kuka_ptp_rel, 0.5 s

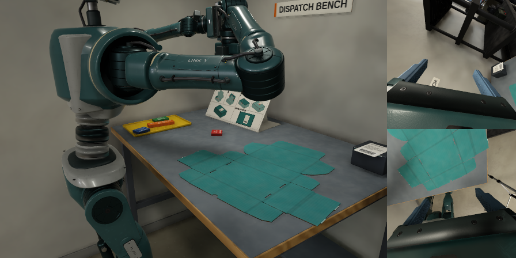R joints 86 59 -57 125 -74 115 -111, 339 -242 357, 0 0 -100, 0 -100 0, 110. L joints 98 44 -84 107 27 -10 -10, 552 7 546, 58 -81 11, -7 -18 -98, 110. Torso joints 479. Base. Camera -159 -906 519, 46 83 -33, 87 -49 -3

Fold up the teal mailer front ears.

R: PTP_REL {A1 0.10, A2 -0.04, A3 0.05, A4 -0.07, A5 0.10, A6 0.09, A7 0.02}
L: PTP_REL {A1 -2.60, A2 6.01, A3 -0.37, A4 7.55, A5 27.20, A6 -31.48, A7 30.52}
